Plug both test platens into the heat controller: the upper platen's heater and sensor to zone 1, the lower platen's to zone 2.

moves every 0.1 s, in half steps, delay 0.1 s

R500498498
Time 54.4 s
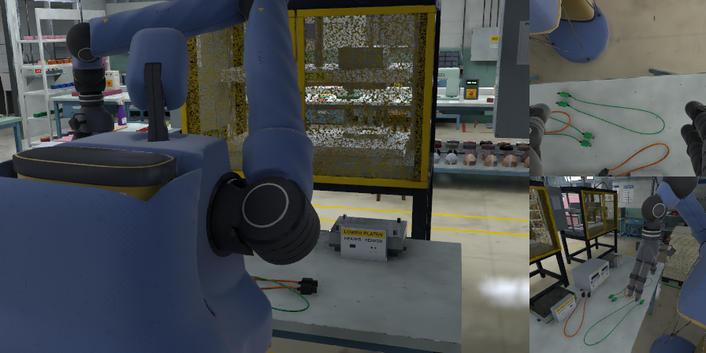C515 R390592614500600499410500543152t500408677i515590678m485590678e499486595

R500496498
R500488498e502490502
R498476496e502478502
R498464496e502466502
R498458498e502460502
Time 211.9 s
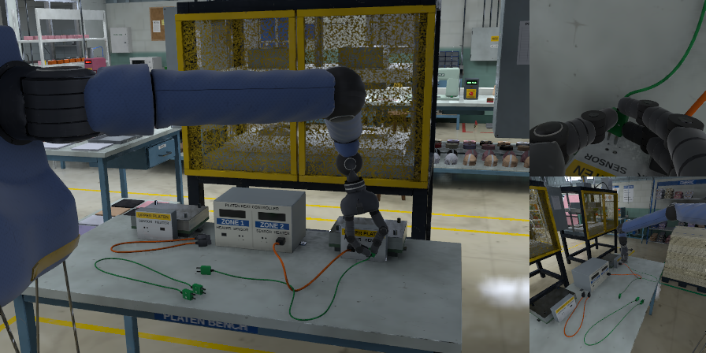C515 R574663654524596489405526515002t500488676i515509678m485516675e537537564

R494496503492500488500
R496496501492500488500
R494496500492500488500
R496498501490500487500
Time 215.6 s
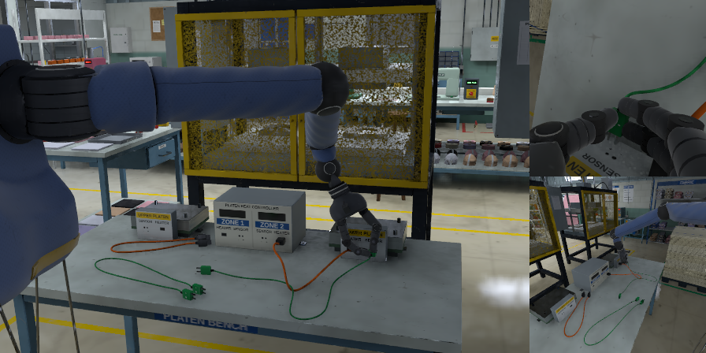C515 R573663653542587476412546511002t500489676i515510678m485516676e531535578

R499494470515506519500
R502494468516508520500
R510500463518512525500
R521506455523514530500
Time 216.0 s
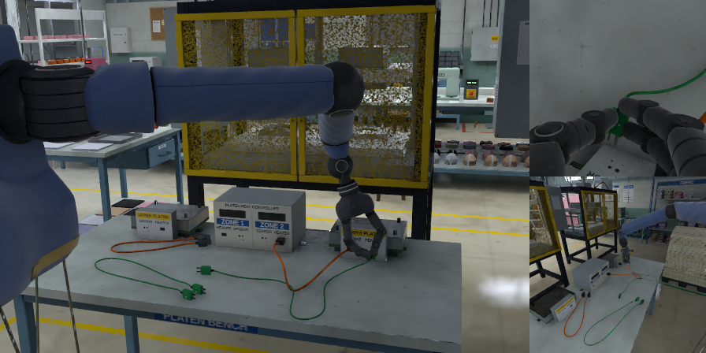C515 R573662648530594483408533520002t500489676i515510678m485516676e537534564

R528512451526514533500
R530514453525512532500
R521518467519510523500
R510524482512506513500
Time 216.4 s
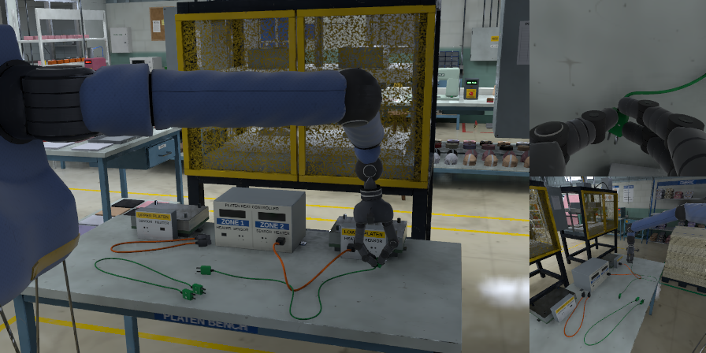C515 R577665640510599495406511531002t500489676i515510678m485516676e542537544

R503520494
hold
R497498497501500501500
hold
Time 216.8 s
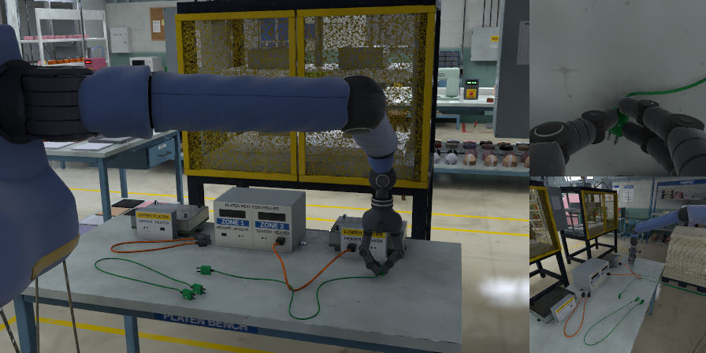C515 R579670637502600502406501535002t500489676i515510678m485516676e543540540

R497496497
hold
R499498499
R500502497500496500500e498502516
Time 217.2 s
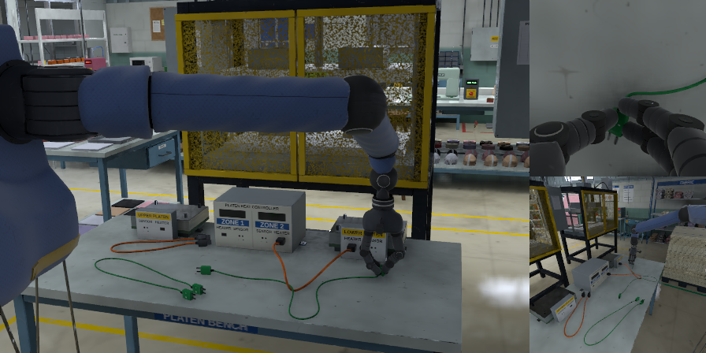C515 R579670636501600502406500535002t500489676i515510678m485516676e543540540

R502504496e498504516
R501504499e498506518
R500506497
R497506497
